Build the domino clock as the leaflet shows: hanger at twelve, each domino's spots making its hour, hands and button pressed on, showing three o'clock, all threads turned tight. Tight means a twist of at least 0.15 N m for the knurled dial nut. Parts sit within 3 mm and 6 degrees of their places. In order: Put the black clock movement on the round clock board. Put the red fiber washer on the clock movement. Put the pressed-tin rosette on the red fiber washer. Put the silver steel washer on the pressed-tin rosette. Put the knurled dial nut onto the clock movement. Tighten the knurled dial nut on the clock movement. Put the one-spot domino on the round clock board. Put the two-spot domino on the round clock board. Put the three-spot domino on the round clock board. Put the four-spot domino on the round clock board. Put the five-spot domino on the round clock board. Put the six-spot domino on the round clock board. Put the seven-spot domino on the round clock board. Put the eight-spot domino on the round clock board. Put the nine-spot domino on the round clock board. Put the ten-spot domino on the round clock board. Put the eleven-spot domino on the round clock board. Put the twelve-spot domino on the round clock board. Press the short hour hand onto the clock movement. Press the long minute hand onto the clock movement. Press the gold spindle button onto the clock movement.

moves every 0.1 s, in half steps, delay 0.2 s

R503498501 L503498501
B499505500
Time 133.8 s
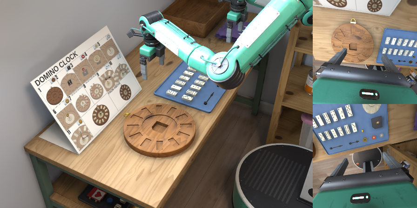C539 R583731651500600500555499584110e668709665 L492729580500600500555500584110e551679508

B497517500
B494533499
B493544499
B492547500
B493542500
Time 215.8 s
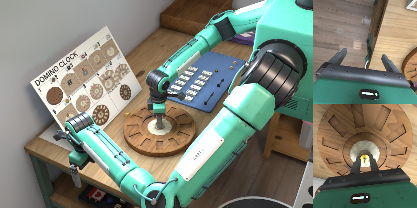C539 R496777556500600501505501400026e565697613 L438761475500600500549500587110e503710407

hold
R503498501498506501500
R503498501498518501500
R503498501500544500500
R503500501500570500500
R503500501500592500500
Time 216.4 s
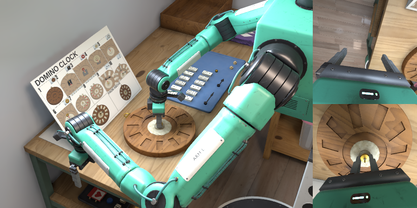C539 R496777556500600500495500400026e566698613 L438761475500600500549500587110e503710407

R504500500500606500500
R504500500500614500500
R504500500500614500500
R504500500500614500500
R504500500500614500500
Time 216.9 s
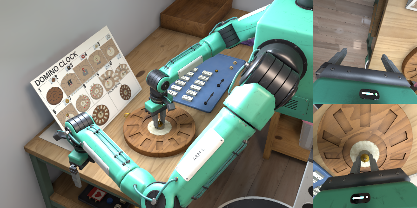C539 R496777556500600500418500442026e570705610 L438761475500600500549500587110e503710407

R504500500500614500500
R504500500500608500500
R504500500499582498500e509522480
R504500500499554498500
R503500501500542500500
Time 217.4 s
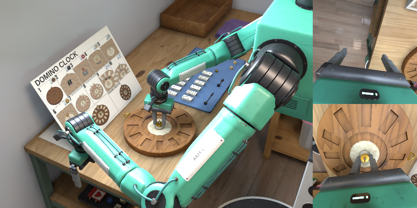C539 R497777555500600500407500537026e576715604 L438761475500600500549500587110e503710407

R503500501500538500500
R503500501500538500500
R503500501500542500500
R503500501500568500500
R503500501500596500500
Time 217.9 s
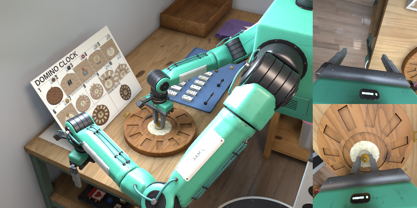C539 R497777555500600500428500569026e578718601 L439761475500600500549500587110e503710407

R503500501500610500500
R502500499500614500500
R502500499500612500500
R502500499498614501500e516528450
R503500501498612501500
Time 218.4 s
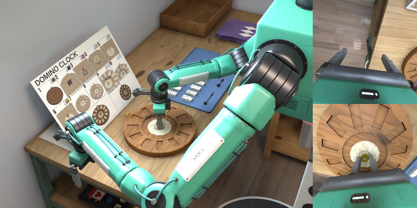C539 R497777555500600501510499599026e583726592 L439761475500600500549500587110e503710407

R503500501500614500500
R503500501500614500500
R503500501498614501500
R503500501500614500500e507516436
R503500501500608500500
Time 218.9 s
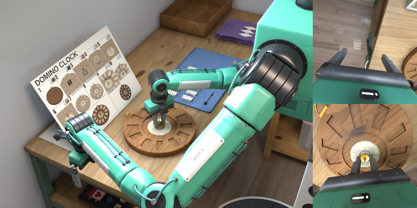C539 R497778555500600500591500542026e587733577 L438761475500600500549500587110e503710408

R503500501500578500500
R503498501500548500500
R503498501500530500500
R503498501500526500500
R501498502500526500500
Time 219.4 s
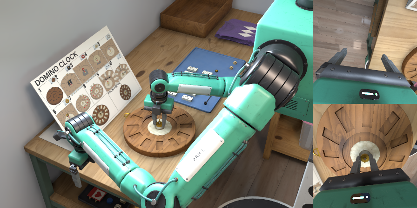C539 R497778555500600500596500472026e589736564 L438761475500600500549500587110e503710408

R501498502500526500500
R501498502500524500500
R503500501500518500500
R503500501500510500500
hold
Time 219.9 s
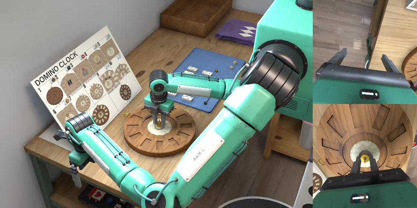C539 R497778555500600500587500451026e589736559 L439761475500600500549500587110e503710408

hold
R503498501500500500510
R503498501500500500509
hold
hold
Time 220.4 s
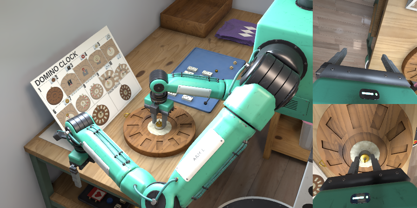C539 R497778555500600500585500448036e590737558 L438761475500600500549500587110e503710408

R503498501498498501500
R503498501498492501500e497498514
R503498501500482500500
R501498502501458502500
R502498499500430500500
R503498501500406500500
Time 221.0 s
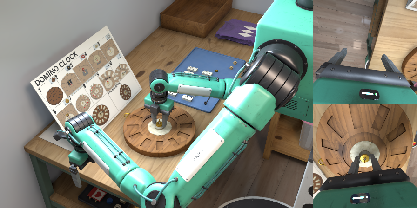C539 R497778555500600500589500453035e590736560 L438761475500600500549500587110e503710408

R503496501500394500500e487484570
R503498501498388501500
R503498501498386501500
R503500501500386500500
R503498501500388500500
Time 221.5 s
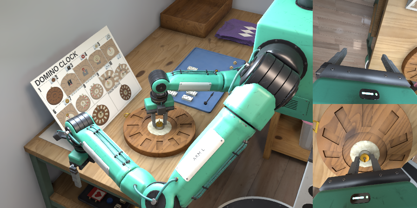C539 R497777555500600500594500534035e588734575 L438761475500600500549500587110e503710408

R503498501499388498500
R503498501497386499500
R503498501498386501500e476464555
R503498501498386501500
R501498502500386500500
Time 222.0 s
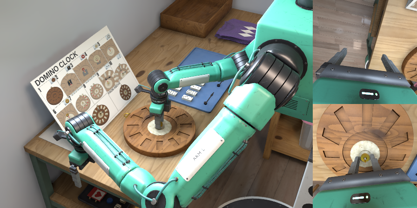C539 R497778555500600500518500598035e584727590 L438761475500600500549500587110e503710408

R501498502500386500500
R503498501500388500500
R503496501498388501500
R503498501498386501500
R503498501500386500500
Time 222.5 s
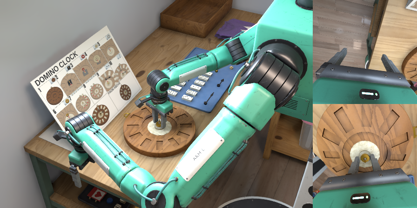C539 R497778555500600500424500565035e578718601 L438761475500600500549500587110e503710408

R502498499500388500500
R501496502500386500500
R501498502498386501500
R501498502498386501500
R501498502500386500500
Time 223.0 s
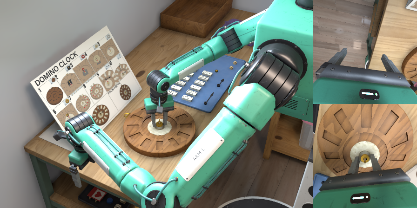C539 R497777555500600500405500468035e572708608 L438761475500600500549500587110e503710408

R501496502500388500500
R502496499498398501500
R502496499498414501500
R503498501500444500500
R503498501500470500482
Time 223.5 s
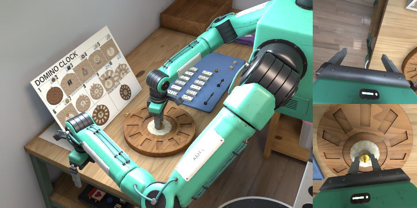C539 R496777555500600500477500403035e567700612 L438761475500600500549500587110e503710407

R503498501500488500500
hold
hold
hold
hold
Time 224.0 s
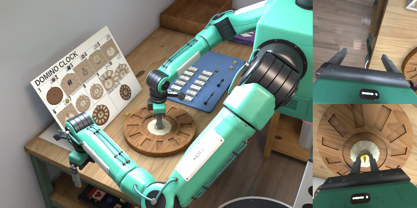C539 R496777555500600500505500400026e565698613 L438761475500600500549500587110e503710407

R503498501500508500500
R503498501500518500500
R503500501500544500500
R503500501500570500500
R503500501500592500500e511522491
R503500501500606500500
